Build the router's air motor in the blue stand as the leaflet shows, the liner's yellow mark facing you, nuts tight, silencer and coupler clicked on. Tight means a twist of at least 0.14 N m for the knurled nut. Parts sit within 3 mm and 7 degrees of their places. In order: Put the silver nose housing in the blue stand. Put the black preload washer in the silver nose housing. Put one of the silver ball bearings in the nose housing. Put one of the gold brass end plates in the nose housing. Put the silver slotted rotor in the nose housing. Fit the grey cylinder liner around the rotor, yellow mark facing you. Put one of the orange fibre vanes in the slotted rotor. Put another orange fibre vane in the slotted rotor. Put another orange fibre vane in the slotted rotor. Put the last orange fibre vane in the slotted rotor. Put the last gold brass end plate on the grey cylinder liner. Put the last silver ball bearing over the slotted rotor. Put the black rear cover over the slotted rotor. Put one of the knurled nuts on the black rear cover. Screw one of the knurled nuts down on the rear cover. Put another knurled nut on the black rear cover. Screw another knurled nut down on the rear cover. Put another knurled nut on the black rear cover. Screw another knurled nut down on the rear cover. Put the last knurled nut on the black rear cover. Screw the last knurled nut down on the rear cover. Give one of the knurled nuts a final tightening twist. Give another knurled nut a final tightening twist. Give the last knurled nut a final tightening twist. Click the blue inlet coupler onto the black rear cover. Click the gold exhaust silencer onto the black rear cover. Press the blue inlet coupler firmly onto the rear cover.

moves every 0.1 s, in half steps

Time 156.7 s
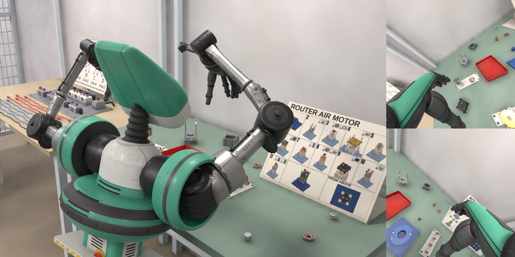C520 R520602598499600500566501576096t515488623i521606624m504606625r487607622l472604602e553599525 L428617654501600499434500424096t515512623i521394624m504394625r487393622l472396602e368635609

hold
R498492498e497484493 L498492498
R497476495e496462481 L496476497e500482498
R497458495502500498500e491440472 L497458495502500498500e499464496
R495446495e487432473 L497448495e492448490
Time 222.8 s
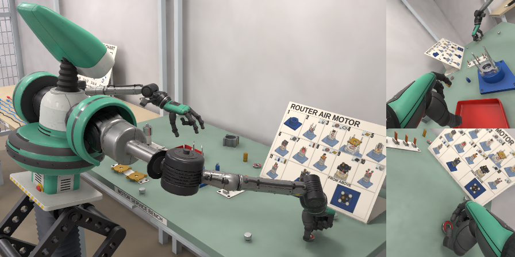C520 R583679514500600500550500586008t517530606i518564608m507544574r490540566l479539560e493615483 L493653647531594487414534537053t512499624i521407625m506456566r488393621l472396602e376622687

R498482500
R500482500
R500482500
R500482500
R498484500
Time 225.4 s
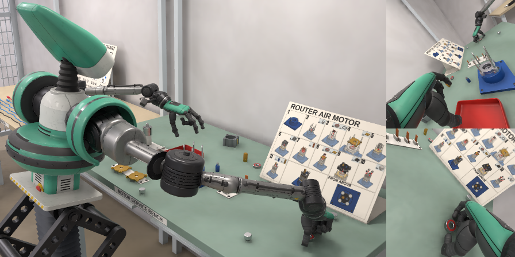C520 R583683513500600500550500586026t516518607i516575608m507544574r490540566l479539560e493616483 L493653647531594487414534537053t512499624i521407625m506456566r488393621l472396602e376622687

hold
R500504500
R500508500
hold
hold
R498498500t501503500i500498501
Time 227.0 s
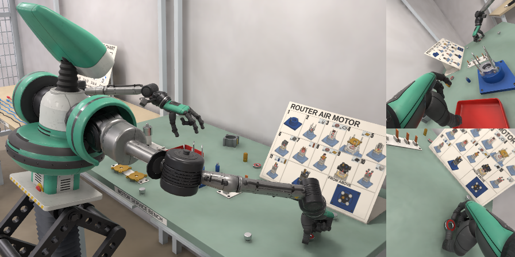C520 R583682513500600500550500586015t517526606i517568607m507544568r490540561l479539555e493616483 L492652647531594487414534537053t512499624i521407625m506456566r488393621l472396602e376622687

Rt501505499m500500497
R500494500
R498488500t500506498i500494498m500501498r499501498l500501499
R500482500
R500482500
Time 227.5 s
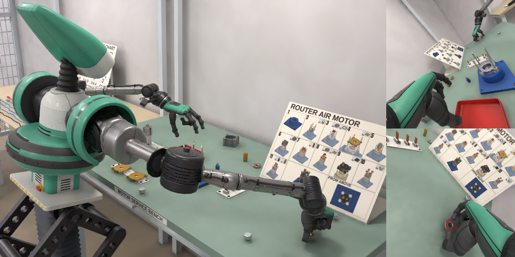C520 R583680513500600500550500586015t517526606i517568607m507545564r490541558l479541553e492614483 L493653647531594487414534537053t512499624i521407625m506456566r488393621l472396602e376622687

R500480500t501507498i501494498m500500498r500501498l500501498
R498482500
R498482500
R500482500
hold
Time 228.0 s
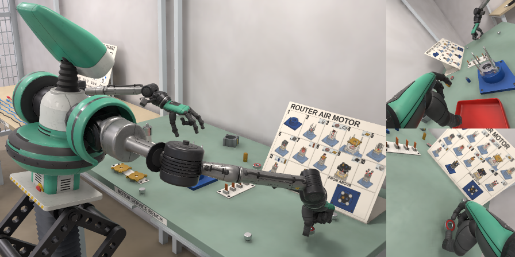C520 R583675513500600500550500586015t517526607i517568608m507545563r490542556l478542551e492610483 L493652647531594487414534537053t512499624i521407625m506456566r488393621l472396602e376622687

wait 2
Rm500501500r500499502l501500502
hold
Rr499499502
Rr499499502l501500502
Rr499500502
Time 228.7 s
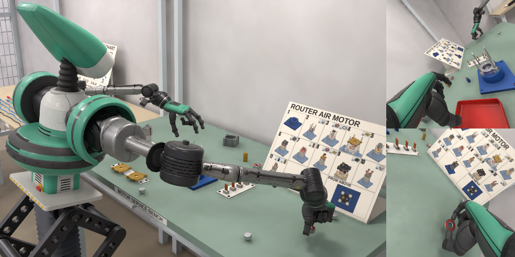C520 R583675513500600500550500586015t517526607i517568608m507545563r489541559l479542554e492610483 L493653647531594487414534537053t512499624i521407625m506456566r488393621l472396602e376622687

Rr499500502l501500502
Rr499500503l501500502
hold
Rr499500503l501500502
Rr499500503l501500502
hold
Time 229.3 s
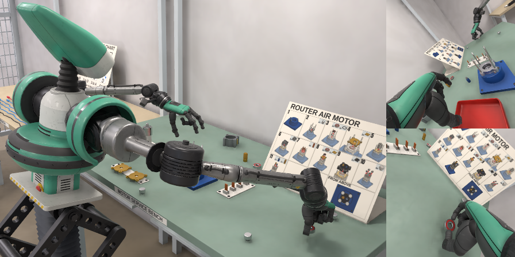C520 R583675513500600500550500586015t517526607i517568608m507545563r488541564l479541557e492610483 L493653647531594487414534537053t512499624i521407625m506456566r488393621l472396602e376622687

hold
R493482507r500501508l499500507
R484466517r500501508
R469460535500502500500r500502509l499500507
R451462552500504500500r500503509l499502507e470424486
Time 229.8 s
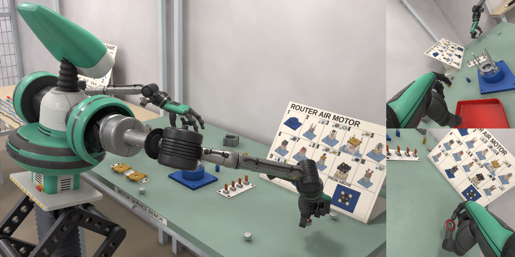C520 R580669518500600500550500586015t517526607i517568608m507545563r488542573l477541564e491598482 L493653647531594487414534537053t512499624i521407625m506456566r488393621l472396602e376622687

R436464565500506500500r500504509l499502507e461438478
R429464574502506500500r500504509l499503507e460440484
R426468577500506502500e466438497
R427468582500506502500e470434508
R429468584500508500500e474430517
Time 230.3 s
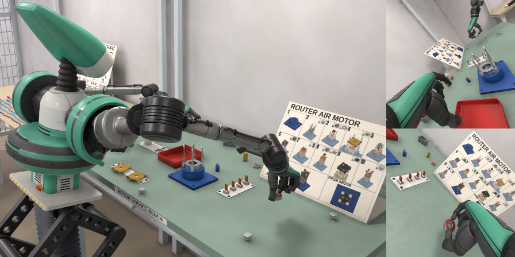C520 R561660538500600500555500583015t517526607i517568608m507545563r488546585l476544573e481580480 L493653647531594487414534537053t512499624i521407625m506456566r488393621l472396602e376622686

R427470582502508500500e478426530
R425470581502508500500e478426541
R425472581500508500500e480436541
R429472582500508500500e482444539
R429472582502508500500e483448546
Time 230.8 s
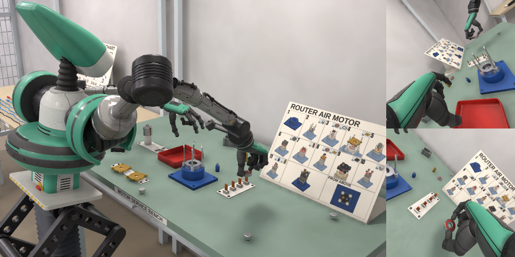C520 R541652561501600500562500579015t517526607i517568608m507545563r488547585l476544573e475560491 L493652647531594487414534537053t512499624i521407625m506456566r488393621l472396602e376622686

R427474582502508500500e481448555
R427474582500508500500e477446565
R427476582500508502500e481458557
R427478584502508502500e493480535
R429480582502508500500e506494523
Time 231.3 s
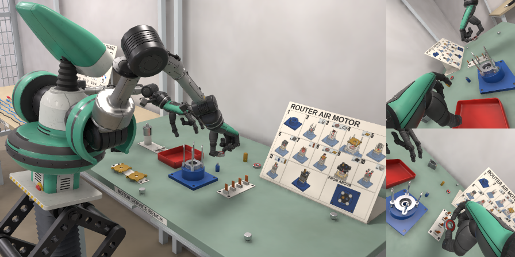C520 R520645584500600499567500575015t517526607i517568608m507545563r488547585l476544573e470548506 L492653647531594486414534537053t512499624i521407625m506456566r488393621l472396602e376622686

R431482580502508500500e520502522
R435486575502506500500e533512519
R440488568502504500500e543518519
R450494558502504500500e545520521
R461502545e542522524
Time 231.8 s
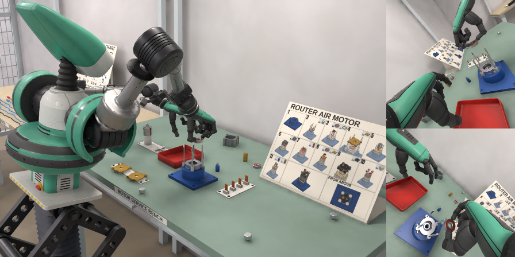C520 R503642603501600500570500571015t517526607i517568608m507545563r488547585l476544573e479550513 L493652647531594487414534537053t512499624i521407625m506456566r488393621l472396602e376622686

R476514528e540526516
R489520512e535526507
R498514502e520518500
hold
hold
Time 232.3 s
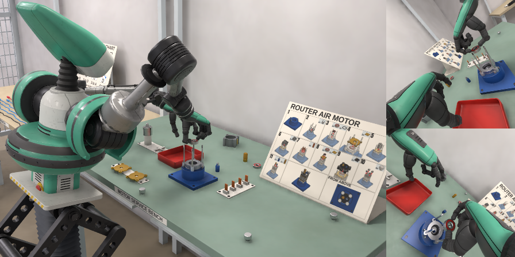C520 R500645607500600500571500571015t517526607i517568608m507545563r488547585l476544573e486555515 L493653647531594487414534537053t512499624i521407625m506456566r488393621l472396602e376622686

hold
hold
R500500500
hold
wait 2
R500476500e503510482
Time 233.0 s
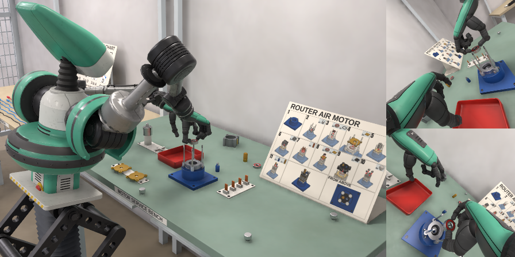C520 R500645607500600500571500571015t517526607i517568608m507545563r488547585l476544573e486555515 L493653647531594486414534537053t512499624i521407625m506456566r488393621l472396602e376622686

R500452500e508520467
R500436500e512526461
R500428500e504520466
R500434500e496508477
R500448502
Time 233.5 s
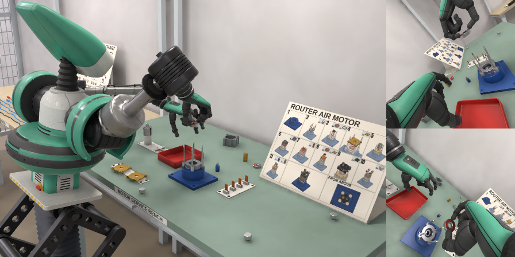C520 R500628607500600500571500571015t517526607i517568608m507545563r488547585l476544573e487560506 L493652647531594487414534537053t512499624i521407625m506456566r488393621l472396602e376622686

R500470502
R500490500
hold
hold
Rr501494500l503495500
Rr500505507l500502505
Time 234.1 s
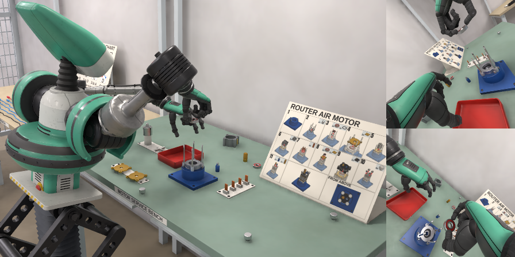C520 R500625607500600500571500571015t517526607i517568608m507545563r489544585l477542574e486559506 L493653647531594486414534537053t512499624i521407625m506456566r488393621l472396602e376622686

Rr500507509l500505507
Rr500507509l499505507
Rr500509508l500506507
Rr500509507l500507506
Rr500510507l500508506
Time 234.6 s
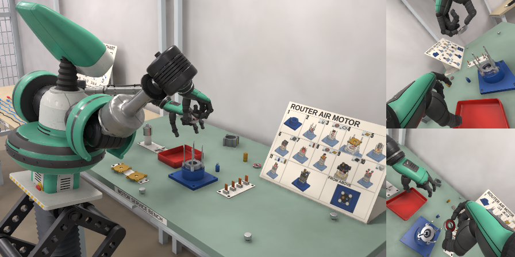C520 R500625607500600500571500571015t517526607i517568608m507545563r488558599l476552585e486559506 L493653647531594487414534537053t512499624i521407625m506456566r488393621l472396602e376622686

Rr500511506l500508506
Rr500511506l500506505
Rr500511505l500505504
hold
hold
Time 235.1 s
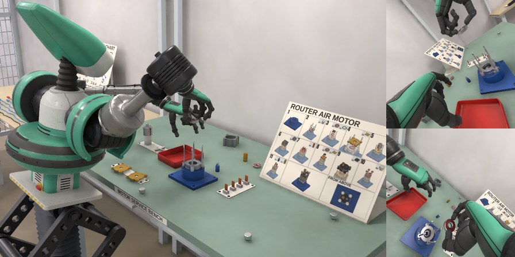C520 R500625607500600500571500571015t517526607i517568608m507545563r488573607l476560592e486559506 L493653647531594487414534537053t512499624i521407625m506456566r488393621l472396602e376622686

R498518500
R498538500
R500550500
R500554500
R500554498
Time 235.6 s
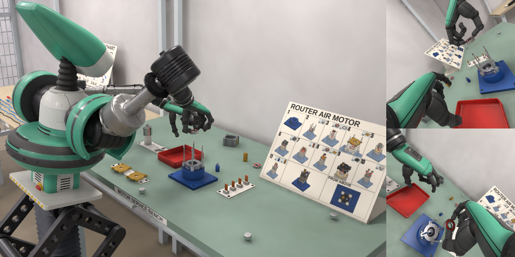C520 R500637607500600500571500571015t517526607i517568608m507545563r488573607l476560592e488560509 L493653647531594487414534537053t512499624i521407625m506456566r488393621l472396602e376622686

R498550500
R498540500e516510513
R498526500e515516505
R500512498
R500504500
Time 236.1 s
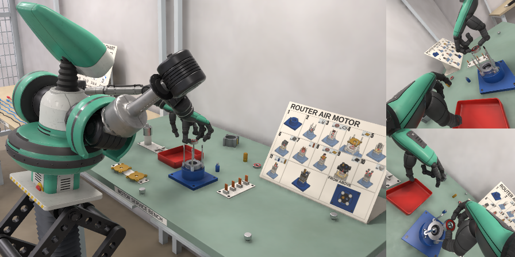C520 R500645607500600500571500571015t517526607i517568608m507545563r488573607l476560592e492562512 L493653647531594487414534537053t512499624i521407625m506456566r488393621l472396602e376622686

hold
hold
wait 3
Rr500493503l499494502
Rr500502504l500496502
Rr500505504l501498503
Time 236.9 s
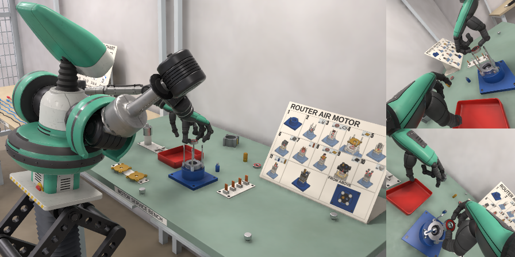C520 R500645607500600500571500571015t517526607i517568608m507545563r488570610l475556594e492562512 L493653647531594487414534537053t512499624i521407625m506456566r488393621l472396602e376622686

Rr500509503l501508504
Rr500507503
Rr500505503l500508503
Rr500505503l500505503
Rr500505503l500504503
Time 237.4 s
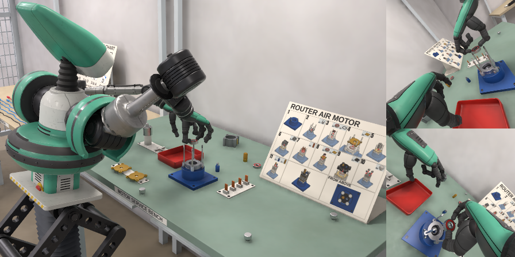C520 R500645607500600500571500571015t517526607i517568608m507545563r488582615l476566599e492562512 L493653647531594487414534537053t512499624i521407625m506456566r488393621l472396602e376622686

Rr500505502l500503502
hold
hold
Rr499504502l499496503
Rr500504502l501494502
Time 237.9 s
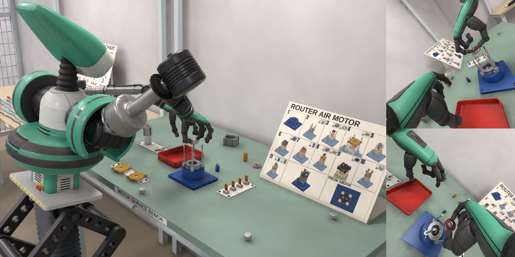C520 R500645607500600500571500571014t518528607i517570609m507545563r488588618l476568602e492562512 L493653647531594487414534537053t512499624i521407625m506456566r488393621l472396602e376622686

Rr500504502l501505502
Rr500504502l501510501
Rr500505501
Rr500505501l499506501
Rr500505501l499504501
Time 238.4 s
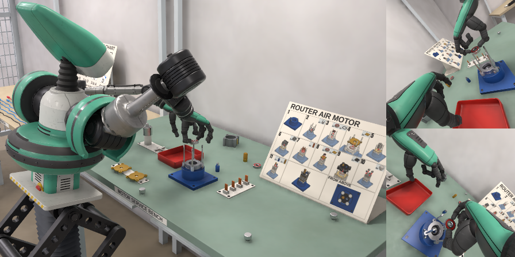C520 R500645607500600500571500571014t518529608i517570609m507545563r488595621l477576604e492562512 L493653647531594487414534537053t512499624i521407625m506456566r488393621l472396602e376622686

Rr500505501l500504501
Rr500505501l500504501
hold
hold
R500500498507500505500
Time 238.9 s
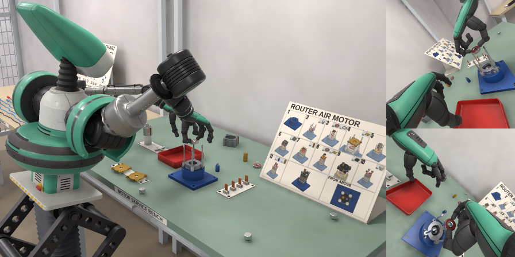C520 R500645607500600500571500571014t517528607i517569609m507545563r488602622l476581606e492562512 L493653647531594487414534537053t512499624i521407625m506456566r488393621l472396602e376622686

R498502498512500511500
R498502498514500511500
R498502498514500511500
R498502498514500513500
R498506500514500513500
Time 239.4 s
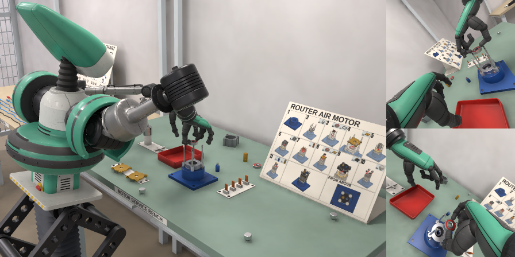C520 R500646607489599513571499571015t517527607i517568608m507545563r488602622l476581606e494570503 L493653647531594486414534537053t512499624i521407625m506456566r488393621l472396602e376622686

R498518500509500508500
R498534498
R498542500
R498544500
R500544500
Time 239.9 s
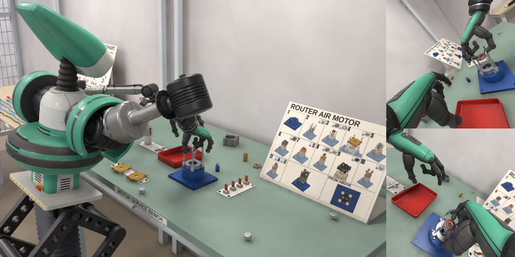C520 R499655607486598516571499571015t517526607i517568608m507545563r488602622l476581606e497575504 L493653647531594487414534537053t512499624i521407625m506456566r488393621l472396602e376622686

R500542500
R500534500r499505500l500504501
R500524500
R500514498l499504501
Rl499504500
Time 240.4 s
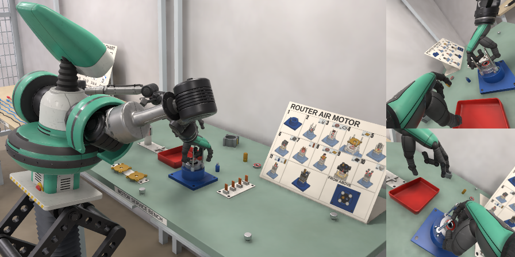C520 R499663607486598516571499571015t517526607i517568608m507545563r487607622l476585607e500578507 L493653647531594487414534537053t512499624i521407625m506456566r488393621l472396602e376622686

Rl499505500
Rl499505500
Rl499504500
hold
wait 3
R502500498504500499500
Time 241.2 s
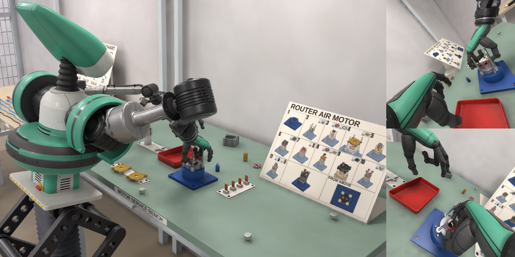C520 R499663607486598516571499571015t517526607i517568608m507545563r487607622l474592607e500578507 L493653647531594486414534537053t512499624i521407625m506456566r488393621l472396602e376622686

R504500499506502499500
hold
hold
R502500498502500500500
hold
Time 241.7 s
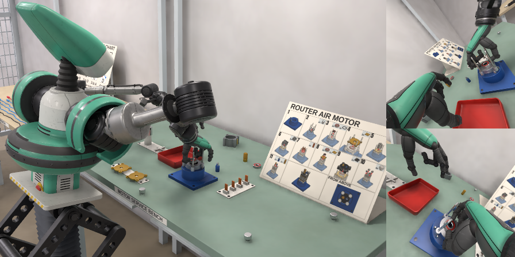C520 R500664608487598518571496571015t517526607i517568608m507545563r487607622l474592607e500580506 L492653647531594486414534537053t512499624i521407625m506456566r488393621l472396602e376622686

hold
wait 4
R501502496
R503504496
R503504496
R501504496
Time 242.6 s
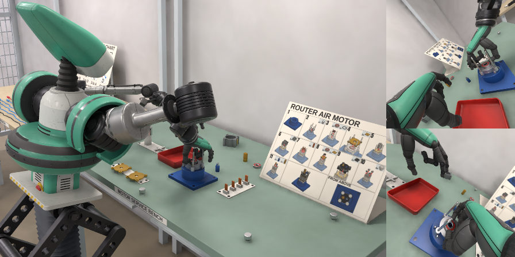C520 R500664608487598518571496571015t517526607i517568608m507546563r487607622l474592607e501580506 L492653647531594486414534537053t512499624i521407625m506456566r488393621l472396602e376622686

R501506496
hold
hold
R500504498
hold
R500504498
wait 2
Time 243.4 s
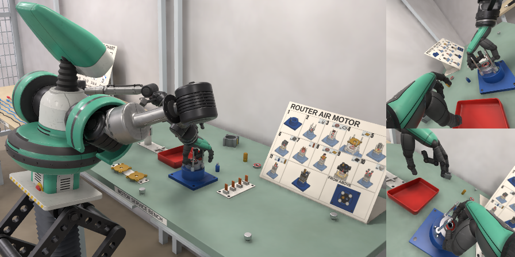C520 R500665608488598518571496571015t517526607i517568608m507546563r487607622l474592607e501580506 L492653647531594486414534537053t512499624i521407625m506456566r488393621l472396602e376622686

R498504498
hold
R499504496
hold
R499504494
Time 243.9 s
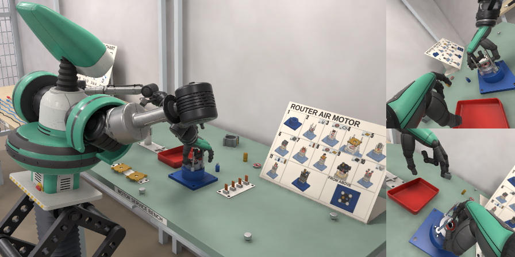C520 R500665608488598518571496571015t517526607i517568608m507546563r487607622l474592607e501580506 L492653647531594486414534537053t512499624i521407625m506456566r488393621l472396602e376622686

hold
R501504494l500505499
hold
R503504496l499506498
Rl499507497
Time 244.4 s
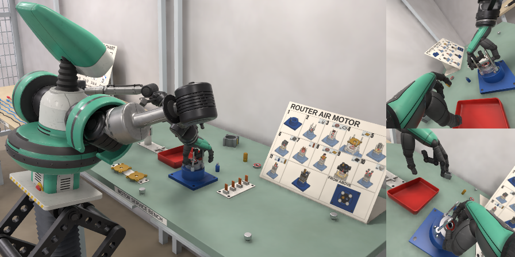C520 R500665608488598518570496571015t517526607i517568608m507546563r487607622l474597606e501580506 L492653647531594486414534537053t512499624i521407625m506456566r488393621l472396602e376622686

R502504498
Rl499505498
R500504498
hold
R499504496
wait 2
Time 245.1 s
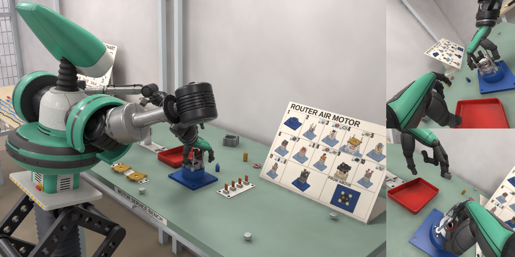C520 R500665608488598518571496571016t517526607i517568608m507546563r487607622l472603603e501580506 L492653647531594486414534537053t512499624i521407625m506456566r488393621l472396602e376622686

R500504498
hold
R500504500
hold
R498504500
